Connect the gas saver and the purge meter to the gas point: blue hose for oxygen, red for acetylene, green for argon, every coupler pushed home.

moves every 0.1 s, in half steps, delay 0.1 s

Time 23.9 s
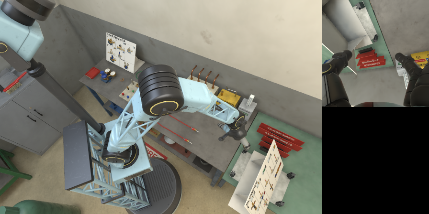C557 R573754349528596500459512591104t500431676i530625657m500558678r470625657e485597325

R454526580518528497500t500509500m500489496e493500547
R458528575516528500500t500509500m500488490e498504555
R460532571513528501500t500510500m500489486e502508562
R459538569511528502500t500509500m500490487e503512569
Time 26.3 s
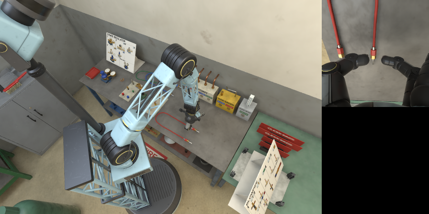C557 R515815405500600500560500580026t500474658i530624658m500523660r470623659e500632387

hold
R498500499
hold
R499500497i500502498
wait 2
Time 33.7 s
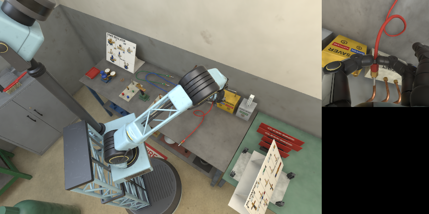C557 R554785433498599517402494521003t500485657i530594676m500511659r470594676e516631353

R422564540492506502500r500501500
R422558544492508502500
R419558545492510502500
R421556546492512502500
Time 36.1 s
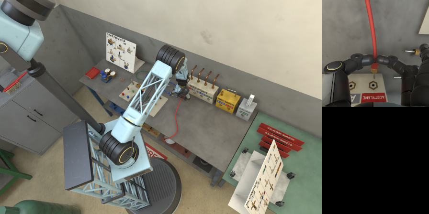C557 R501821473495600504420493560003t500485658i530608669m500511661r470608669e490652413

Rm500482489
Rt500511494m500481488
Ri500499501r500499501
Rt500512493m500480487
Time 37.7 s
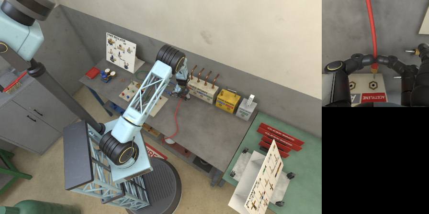C557 R501821473495600504420493560002t500486658i530604672m500511661r470604671e490652413

hold
Rt500518488i500498501m500471479r500497502
Ri500498501m500470478
Rt500519487m500470477r500498502
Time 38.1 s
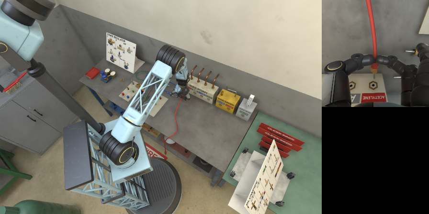C557 R501821473495600504420493560002t500486658i530602673m500511661r470602673e490652413

hold
Rt500520486i500498501m500469476r500498501
hold
Rt500521486i500497501m500468475
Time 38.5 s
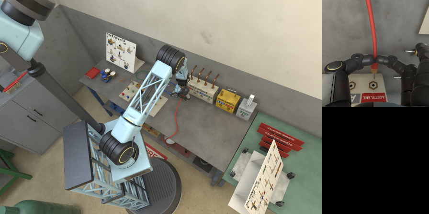C557 R501821473495600504420493560002t500486658i530600674m500511661r470600674e490652413

Rt500521485i500497501m500467474r500498501
hold
Rt500522485i500499501m500466473r500497501
hold
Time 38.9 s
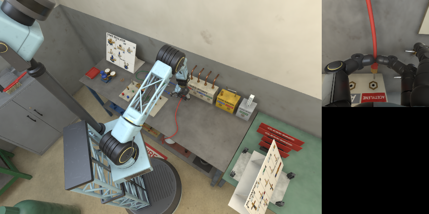C557 R501821473495600504420493560002t500486658i530597675m500511661r470597675e490652413

hold
Rt500522484i500498501m500465472r500499500
hold
hold
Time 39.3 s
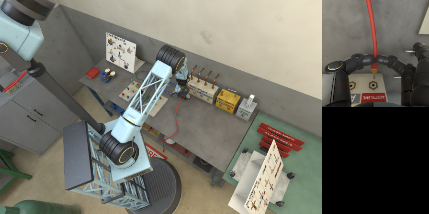C557 R501821473495600504420493560001t500486659i530596676m500511661r470595676e490652413

hold
hold
hold
hold
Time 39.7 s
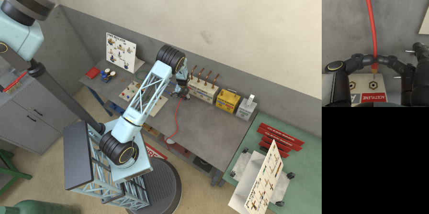C557 R501821473495600504420493560001t500486659i530595676m500511661r470594676e490652413

hold
hold
hold
hold
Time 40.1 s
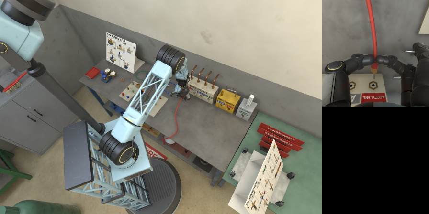C557 R501821473495600504420493560001t500486659i530595676m500511661r470594676e490652413

hold
hold
hold
hold
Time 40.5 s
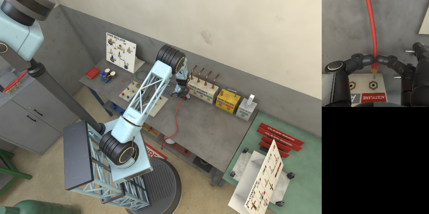C557 R501821473495600504420493560001t500486659i530595676m500511661r470594676e490652413

hold
hold
hold
hold
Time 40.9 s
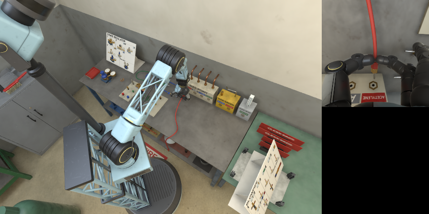C557 R501821473495600504420493560001t500486659i530595676m500511661r470594676e490652413

hold
hold
hold
hold
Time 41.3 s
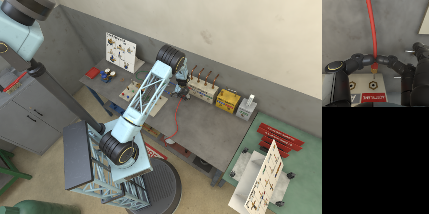C557 R501821473495600504420493560001t500486659i530595676m500511661r470594676e490652413

hold
hold
hold
hold
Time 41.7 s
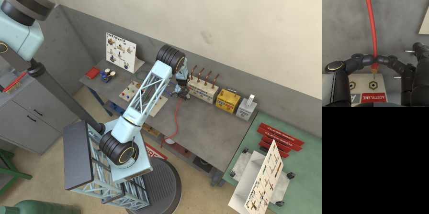C557 R501821473495600504420493560001t500486659i530595676m500511661r470594676e490652413

hold
hold
hold
hold
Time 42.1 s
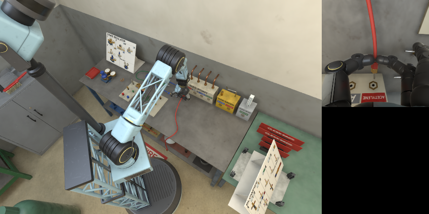C557 R501821473495600504420493560001t500486659i530595676m500511661r470594676e490652413

hold
hold
hold
hold
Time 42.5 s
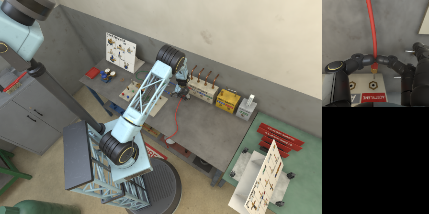C557 R501821473495600504420493560001t500486659i530595676m500511661r470594676e490652413

hold
hold
hold
hold
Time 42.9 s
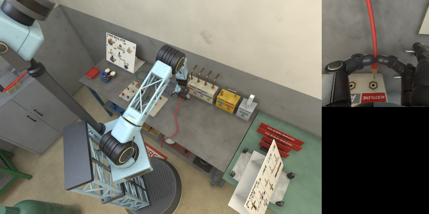C557 R501821473495600504420493560001t500486659i530595676m500511661r470594676e490652413

hold
hold
hold
hold
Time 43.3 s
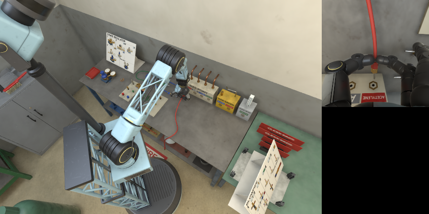C557 R501821473495600504420493560001t500486659i530595676m500511661r470594676e490652413

hold
hold
hold
hold
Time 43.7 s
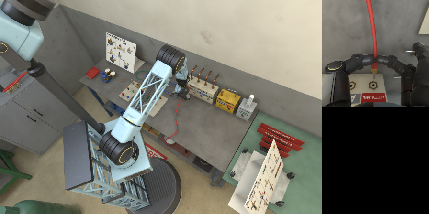C557 R501821473495600504420493560001t500486659i530595676m500511661r470594676e490652413

hold
hold
hold
hold
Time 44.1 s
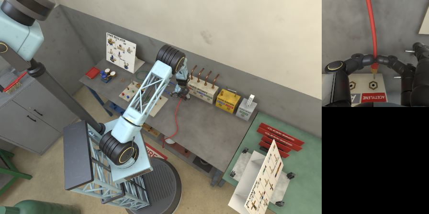C557 R501821473495600504420493560001t500486659i530595676m500511661r470594676e490652413

hold
hold
hold
hold
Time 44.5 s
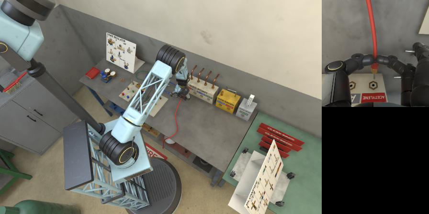C557 R501821473495600504420493560001t500486659i530595676m500511661r470594676e490652413

hold
hold
hold
hold
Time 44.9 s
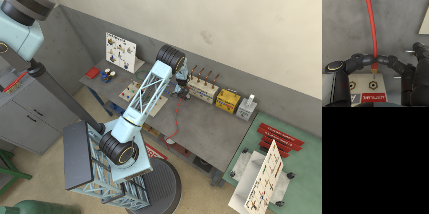C557 R501821473495600504420493560001t500486659i530595676m500511661r470594676e490652413

hold
hold
hold
hold
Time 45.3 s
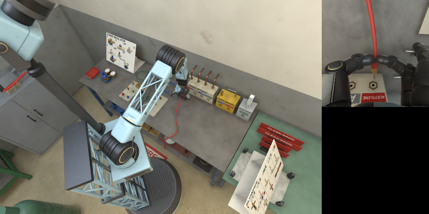C557 R501821473495600504420493560001t500486659i530595676m500511661r470594676e490652413

hold
hold
hold
hold
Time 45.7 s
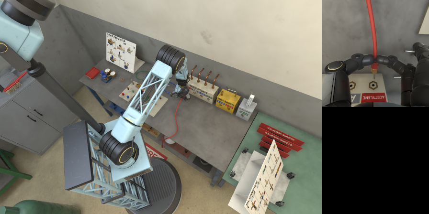C557 R501821473495600504420493560001t500486659i530595676m500511661r470594676e490652413

hold
hold
hold
hold
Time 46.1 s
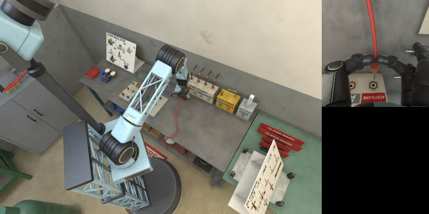C557 R501821473495600504420493560001t500486659i530595676m500511661r470594676e490652413

hold
hold
hold
hold
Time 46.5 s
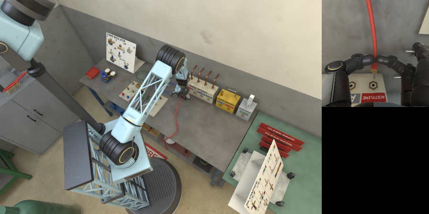C557 R501821473495600504420493560001t500486659i530595676m500511661r470594676e490652413

hold
hold
hold
hold
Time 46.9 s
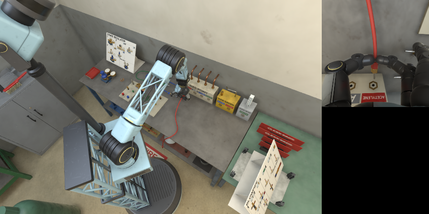C557 R501821473495600504420493560001t500486659i530595676m500511661r470594676e490652413

hold
hold
hold
hold
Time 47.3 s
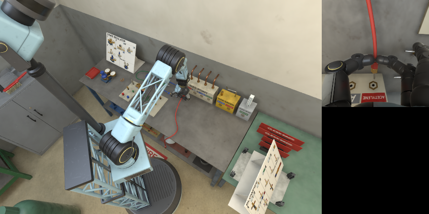C557 R501821473495600504420493560001t500486659i530595676m500511661r470594676e490652413

hold
hold
hold
hold
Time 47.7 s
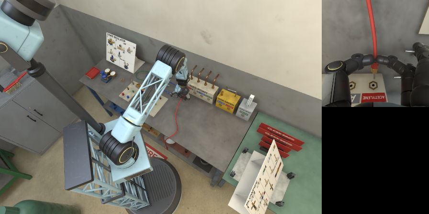C557 R501821473495600504420493560001t500486659i530595676m500511661r470594676e490652413

hold
hold
hold
hold
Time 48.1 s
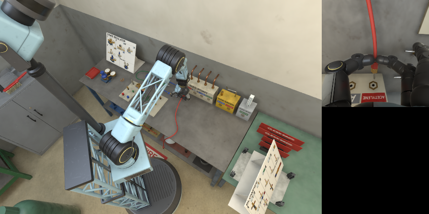C557 R501821473495600504420493560001t500486659i530595676m500511661r470594676e490652413

hold
hold
hold
hold
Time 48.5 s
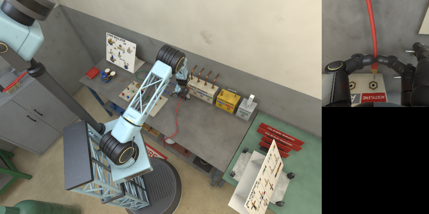C557 R501821473495600504420493560001t500486659i530595676m500511661r470594676e490652413

hold
hold
hold
hold
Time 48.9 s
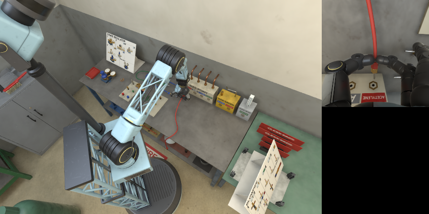C557 R501821473495600504420493560001t500486659i530595676m500511661r470594676e490652413

hold
hold
hold
hold
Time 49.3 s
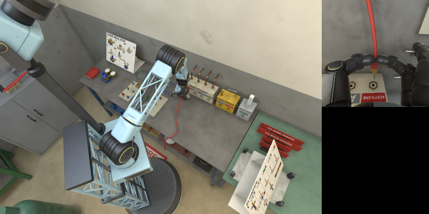C557 R501821473495600504420493560001t500486659i530595676m500511661r470594676e490652413

hold
hold
hold
hold
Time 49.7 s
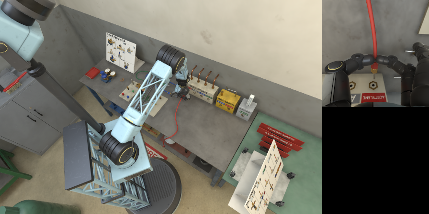C557 R501821473495600504420493560001t500486659i530595676m500511661r470594676e490652413

hold
hold
hold
hold
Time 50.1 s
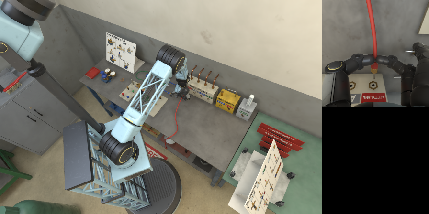C557 R501821473495600504420493560001t500486659i530595676m500511661r470594676e490652413

hold
hold
hold
hold
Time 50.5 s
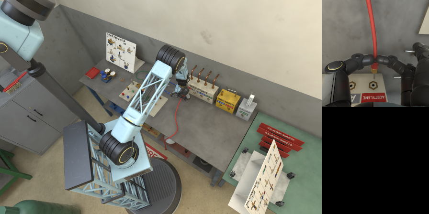C557 R501821473495600504420493560001t500486659i530595676m500511661r470594676e490652413

hold
hold
hold
hold
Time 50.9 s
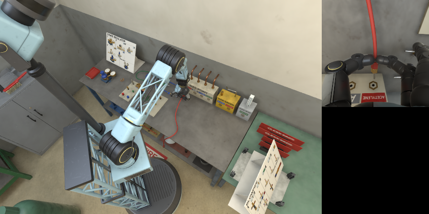C557 R501821473495600504420493560001t500486659i530595676m500511661r470594676e490652413

hold
hold
hold
hold
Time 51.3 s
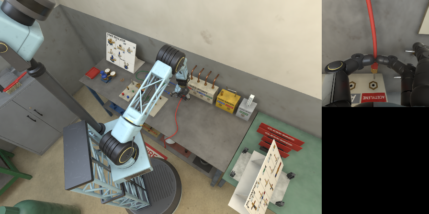C557 R501821473495600504420493560001t500486659i530595676m500511661r470594676e490652413

hold
hold
hold
hold
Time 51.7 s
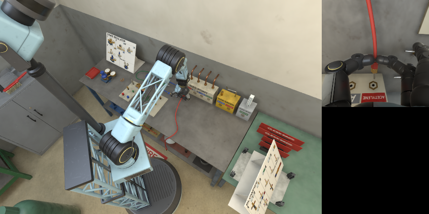C557 R501821473495600504420493560001t500486659i530595676m500511661r470594676e490652413

hold
hold
hold
hold
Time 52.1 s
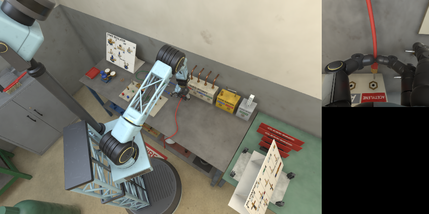C557 R501821473495600504420493560001t500486659i530595676m500511661r470594676e490652413

hold
hold
hold
hold
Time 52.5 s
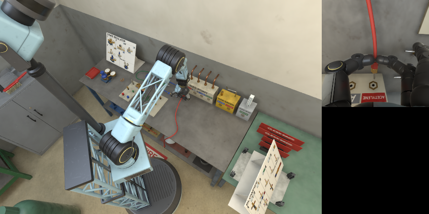C557 R501821473495600504420493560001t500486659i530595676m500511661r470594676e490652413

hold
hold
hold
hold
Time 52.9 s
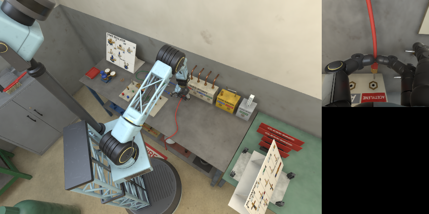C557 R501821473495600504420493560001t500486659i530595676m500511661r470594676e490652413

hold
hold
hold
hold
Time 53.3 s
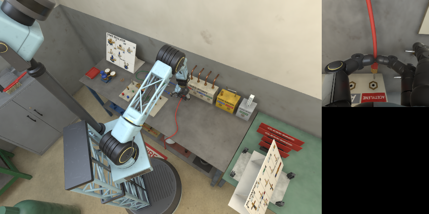C557 R501821473495600504420493560001t500486659i530595676m500511661r470594676e490652413

hold
hold
hold
hold
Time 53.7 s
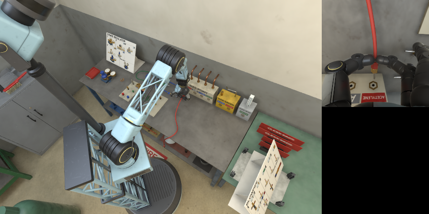C557 R501821473495600504420493560001t500486659i530595676m500511661r470594676e490652413

Re511504493
Re521506485
Re525508482
Re525508482
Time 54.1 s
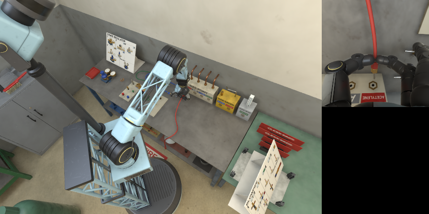C557 R501821473495600504420493560001t500486659i530595676m500511661r470595676e493653411

R500500500e525508482
Re525510482
Re526510480
Re527508479
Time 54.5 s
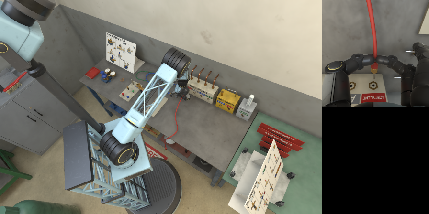C557 R501822473494600504420493560001t500486659i530595676m500511661r470595676e498655407

Re526510480
Re528516480
Re529516478
Re528514477
